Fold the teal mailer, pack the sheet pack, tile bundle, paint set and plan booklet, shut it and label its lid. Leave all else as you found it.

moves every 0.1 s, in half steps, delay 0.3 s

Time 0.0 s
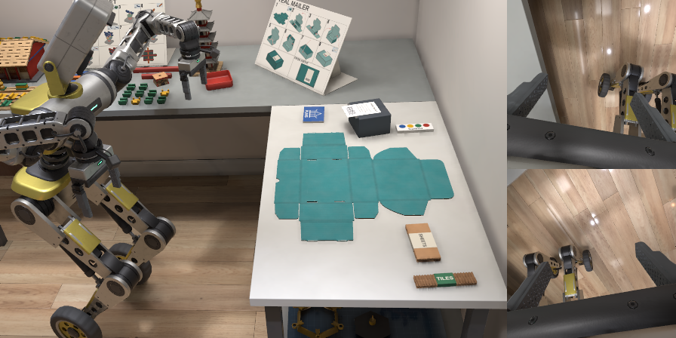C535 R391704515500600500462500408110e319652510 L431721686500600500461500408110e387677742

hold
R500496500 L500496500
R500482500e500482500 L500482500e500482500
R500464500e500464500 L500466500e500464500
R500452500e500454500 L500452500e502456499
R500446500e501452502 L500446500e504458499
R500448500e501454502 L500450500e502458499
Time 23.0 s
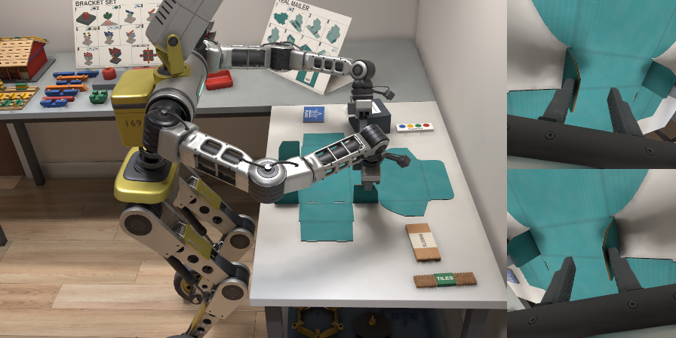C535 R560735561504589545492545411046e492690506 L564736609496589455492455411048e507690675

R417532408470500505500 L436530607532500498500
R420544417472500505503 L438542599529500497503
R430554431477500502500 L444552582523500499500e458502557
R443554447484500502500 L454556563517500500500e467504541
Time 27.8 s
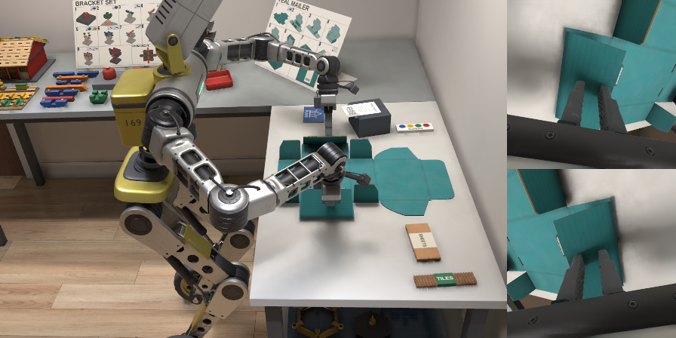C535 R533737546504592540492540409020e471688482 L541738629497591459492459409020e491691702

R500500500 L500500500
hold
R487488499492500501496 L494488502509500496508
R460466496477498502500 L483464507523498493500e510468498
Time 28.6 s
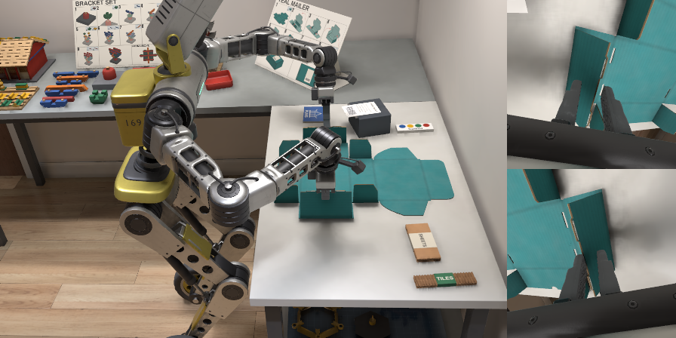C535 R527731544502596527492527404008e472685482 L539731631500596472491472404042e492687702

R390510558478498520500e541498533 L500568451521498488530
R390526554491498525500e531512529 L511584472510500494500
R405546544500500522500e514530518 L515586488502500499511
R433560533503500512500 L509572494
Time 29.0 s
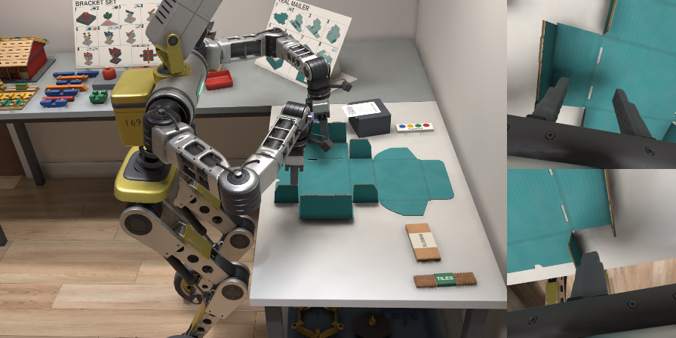C535 R506728554493600504492503400000e478681486 L537734617512599496491497400074e502683688

R463564521 L502556499
R487562511501500502500 L500542500
R506548504 L500528500
R518530502 L500528500
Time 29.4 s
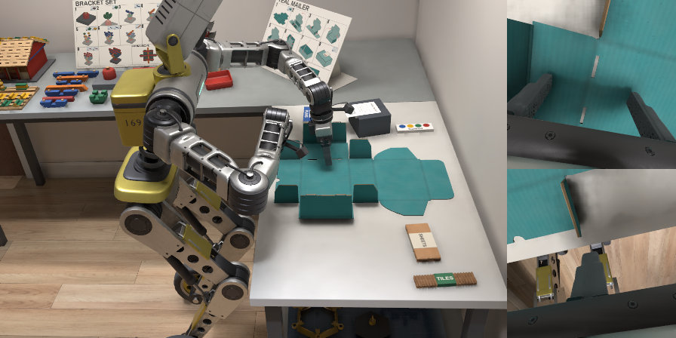C535 R489738562482598501492500400000e482686491 L539750615513599498491500400100e504690682

R523512499 L500532500
R521500498
R523488498
R525474499
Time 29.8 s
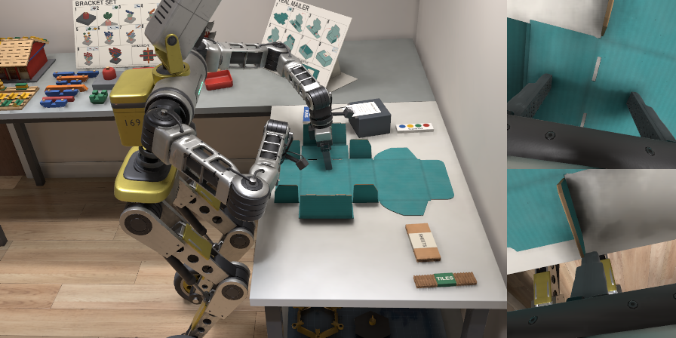C535 R490747563482598501492500400000e482691492 L539753615514599499491500400100e504692682

R530466499
R533464498501500502500
R539466495500500504500
R545470495500500506500
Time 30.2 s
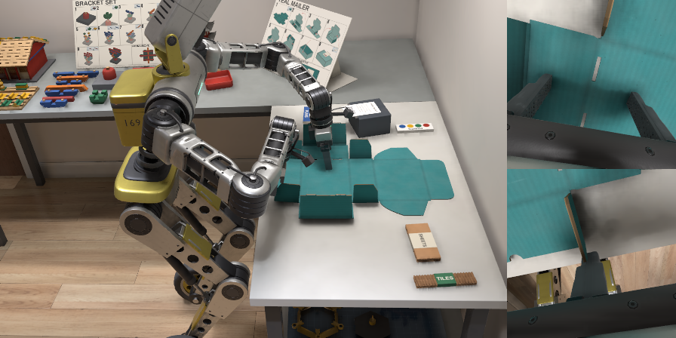C535 R494743563481598502492500400000e483690493 L539753615514599499492500400100e504692682

R550474496501500508500
R554484496500502506500
R555492493500502504500
R555500493500500504500
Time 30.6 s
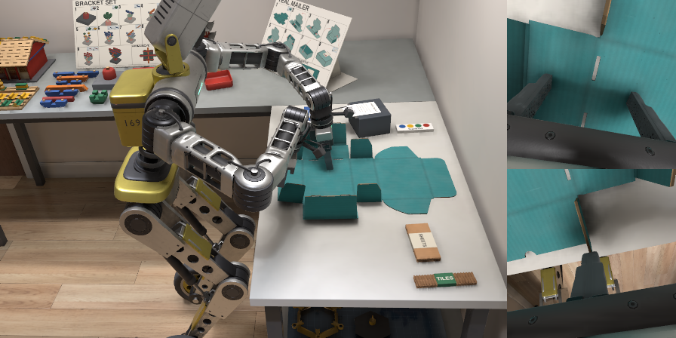C535 R500735562477597502492500400000e485686494 L540753615515599499493500400100e504693681

R554508494
R550516496501500502500
R547522494499502503500
R543526494500500504500
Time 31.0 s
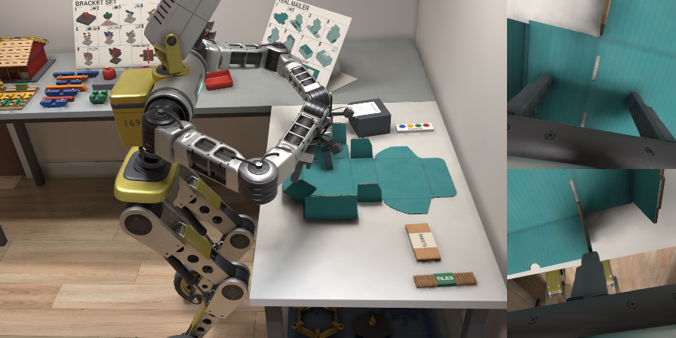C535 R510732561472596502492500400000e488684498 L540753615515599499493500400100e504693681

R539530495500500504500
R533532496
R528532495
R526532496e507502512
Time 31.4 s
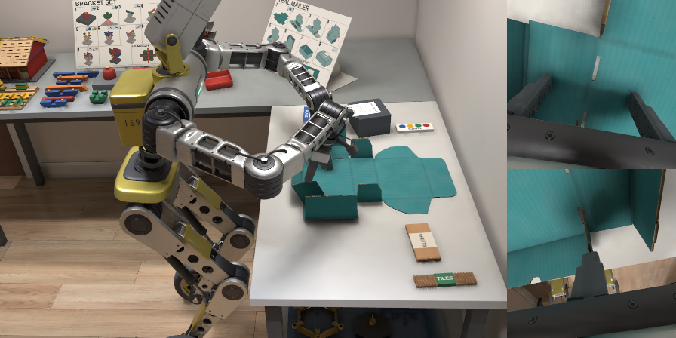C535 R520733561470595503492501400000e491684502 L540753615515599499493500400100e504693681

R520528496
hold
hold
R497516499
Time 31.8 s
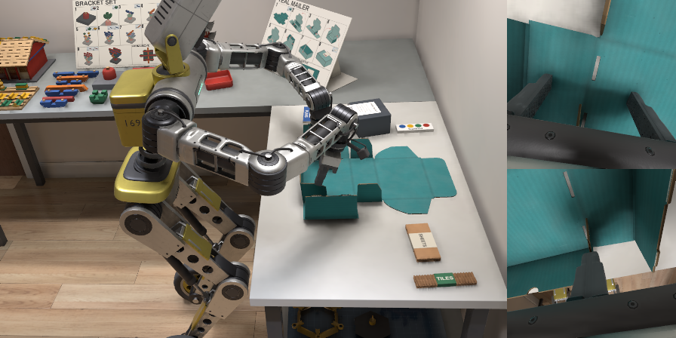C535 R526736560470595503491501400000e493684506 L540753615515599499493500400100e504693681

hold
L496532501500504494500
L494530502498504477500
L494530502497504465500
L494528502496504463500
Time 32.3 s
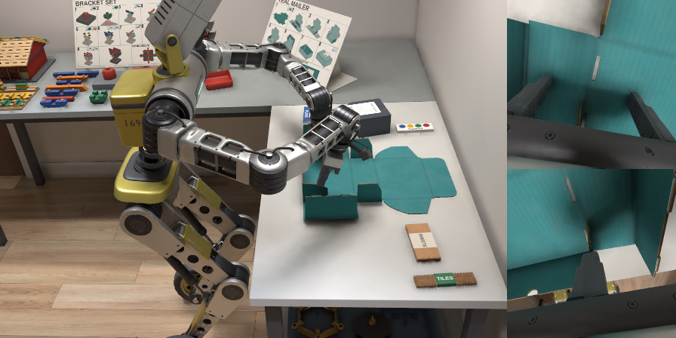C535 R527736560470595503491501400000e494684506 L540753615515599499493500400100e504693681

R504504500498498494500 L494530502498504473500e487514516
R518484502497496482500 L494530502498504490500
R543466500498496468500
R569458496498498462500 L496532501500504504500
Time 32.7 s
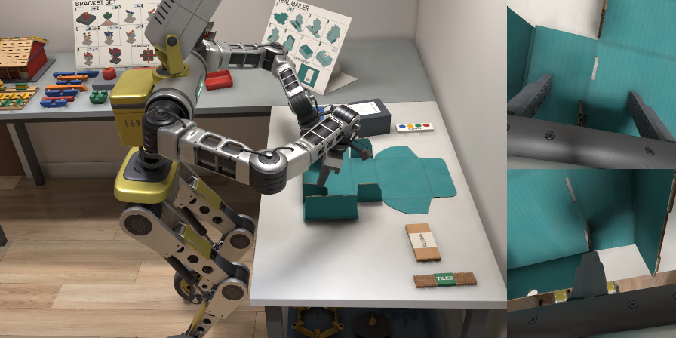C535 R527736560470595503492500400000e494684506 L539752614541591497493500400100e501694686

R592468494497500458500
R607484494497500458500
R614498494497500458500
R615508492497500460500
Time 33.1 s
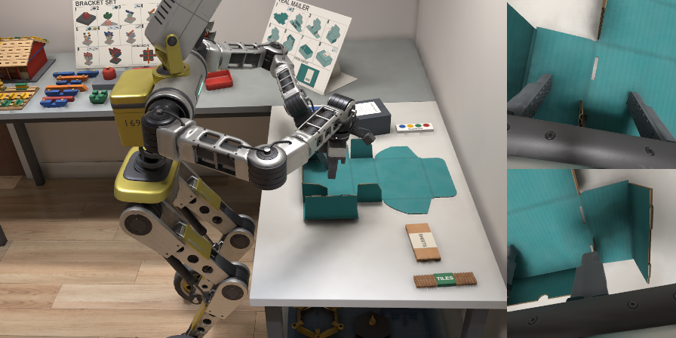C535 R537729560493600501494500400000e494680505 L539752614544590497493500400100e501694686

R609516492497500465500e511502523
R598526492498500468500
R581540494499500475500
R561560496499500486500
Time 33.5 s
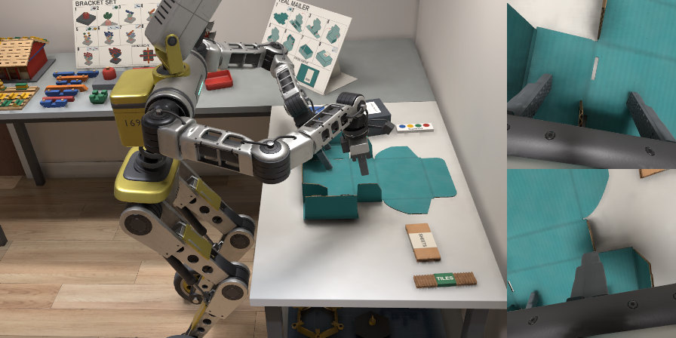C535 R561728558523597499494500400000e496679509 L539752614544590497493500400100e501694686

R536568499
R513566501499500503500
R496552500501500508500
R486534501501500513500
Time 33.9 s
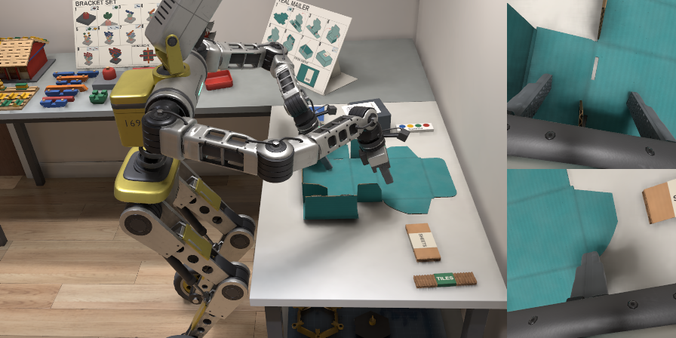C535 R576737557537593498494500400000e498682515 L539752614544590497493500400100e501694686

R481516501501500514500
R482504503501500513500
R484492502502500510500
R479480502501500508500
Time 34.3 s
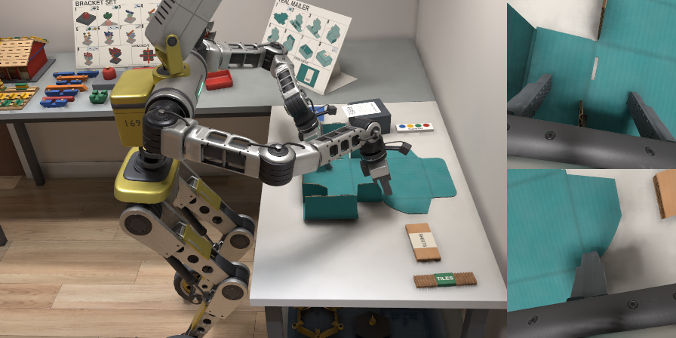C535 R574746557531595498494500400000e498687518 L539752614544590497493500400100e501694686

R473472502500500506500e496478480
R471468503500500504500
R467468504
R461474505500500500500
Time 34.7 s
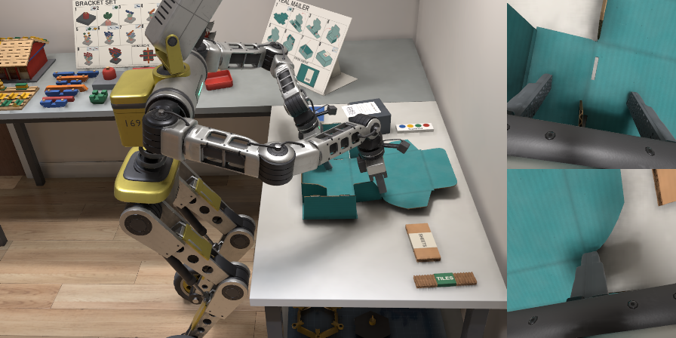C535 R570743558525597499494500400000e498686517 L539752614544590496492500400100e501694686

R458476503500500494500
R455482505500500494500
R454490503500500494500
R454498503
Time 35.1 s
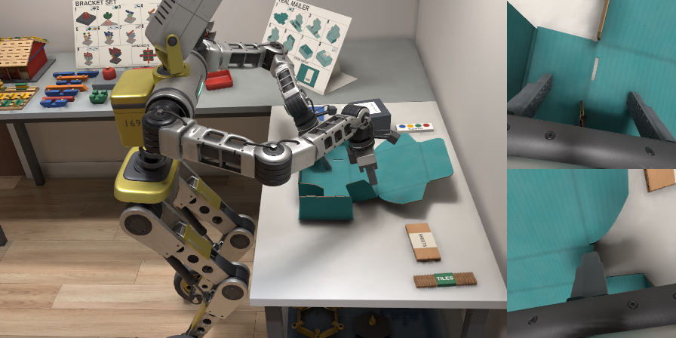C535 R563736558526596498494500400000e496682511 L539752614544590495490500400100e501694687

R455504505499500498500
R455512505499500498500
R457516504499500498500
R458522503500500500500
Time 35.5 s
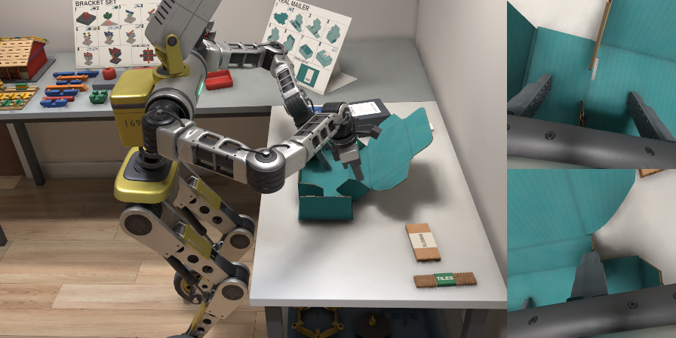C535 R554732559532595498494500400000e493681504 L539752614544590495490500401100e501694687

R462524502500500500500
R466528500e488506485
R470528501e492504490
R472528500
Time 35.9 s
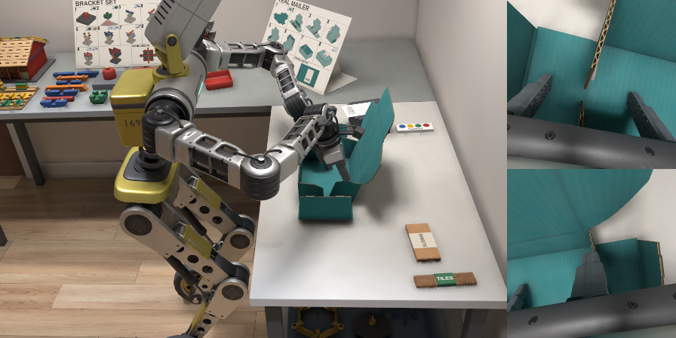C535 R545733560535594498494500400000e489682499 L539752614544590495490500401100e501694687

R483522500 L501526508
R496512500 L506516510501492502500
R499512498 L509510512500492500460
L509508512500494500460
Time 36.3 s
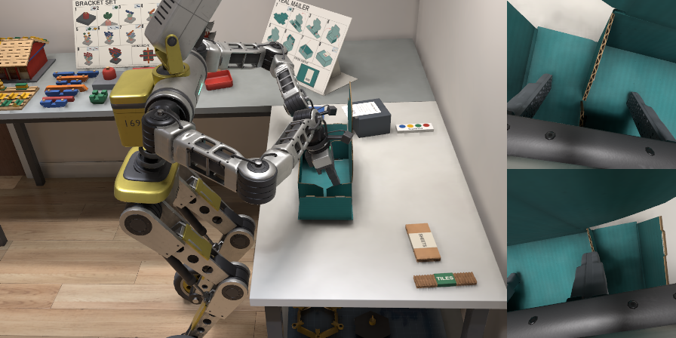C535 R539736560536593498494500400000e487683497 L539752614544590495490500401100e501694687

R499510498 L507508508500496500460
L501508504500498500460
L501508502500500500460
L500510500498500501475
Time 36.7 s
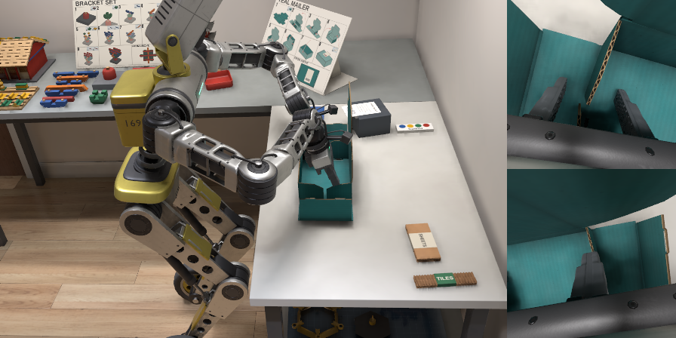C535 R538736560535594498494500400000e487683496 L540752615544590497493500400055e501694687

hold
hold
hold
R491484493500506511520
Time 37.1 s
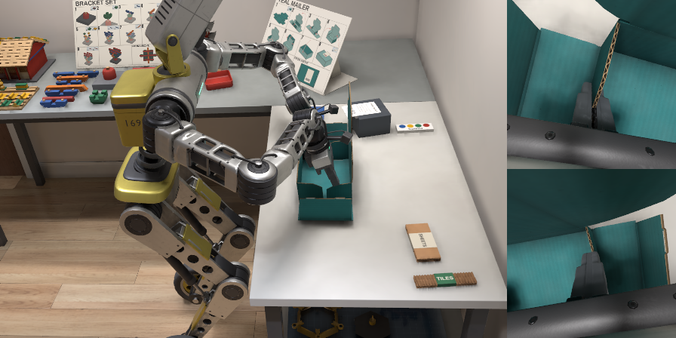C535 R538736560535594498494500400000e487683496 L541752615544590496493499400003e501694687

R482460481501510519530
R477450451504508520500
R470462419502502523512
R469482394502500521500
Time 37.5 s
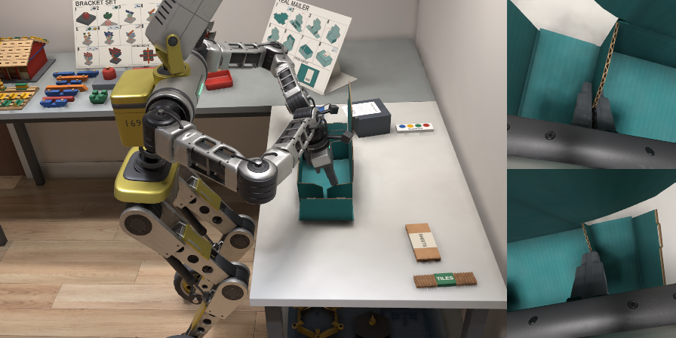C535 R537734559530595497492500400012e487682496 L541752615544590496493499400002e501694687

R473500388501500519505
R483524401502500516500e444500455
R494544425501500513500e461506472
R499564453501500508500e480518488
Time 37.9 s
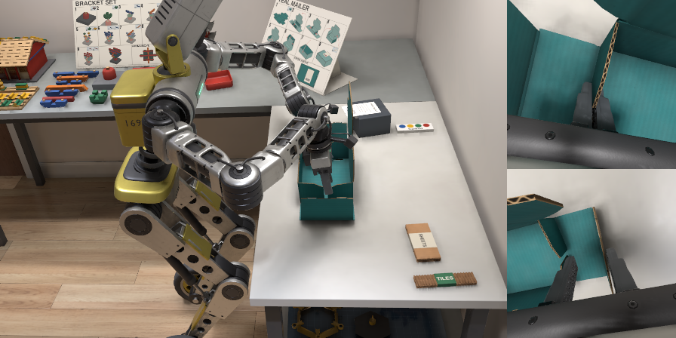C535 R531727541516599498490500401045e479678487 L541752615544590496493499400002e501694687

R500576478500500504500e492522497
R500580494501500502500
R501574504503500501500
R503558507500500500500
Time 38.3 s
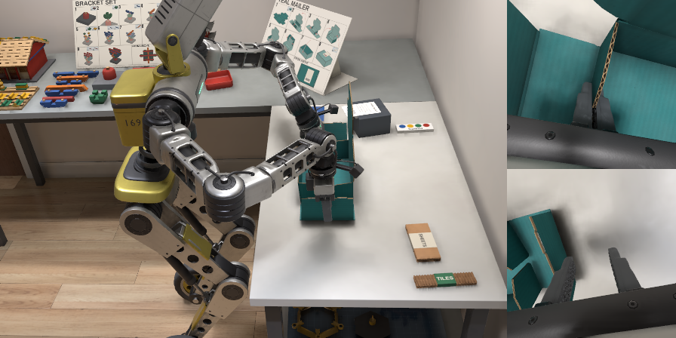C535 R529737527508600500490501401045e470680480 L540752615544590496493499400002e501694687

R503538512
R502520523
R505508528
R503492525513500499500
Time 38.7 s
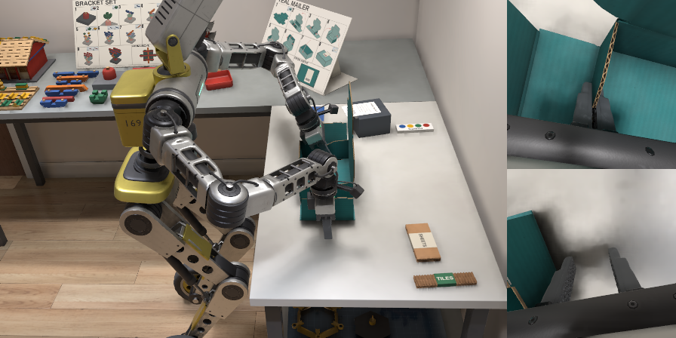C535 R529751527507600500490501401045e471685481 L540752615544590496493499400002e501694687

R503480514527498498500
R503470512535498495500
R503466518536498494500
R505464528538496494500
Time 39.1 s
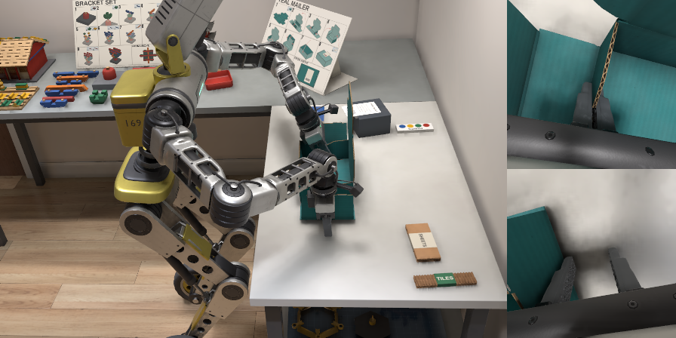C535 R530751532508600506490507401044e472687483 L540752615544590496493499400002e501694687

R508466536540496493500
R509472544542496492500
R508476548541496490500
R508484553539496491500
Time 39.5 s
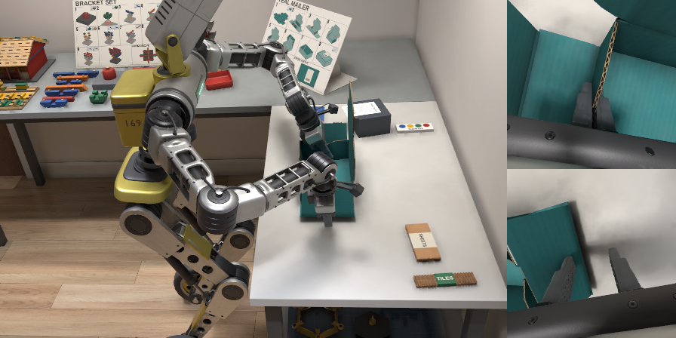C535 R530744537511594533493534406044e466687478 L541752615544590496493499400002e501694687

R509488550536496492500
R506482532525498492500
R501474514514498492500e491494495
R499482524
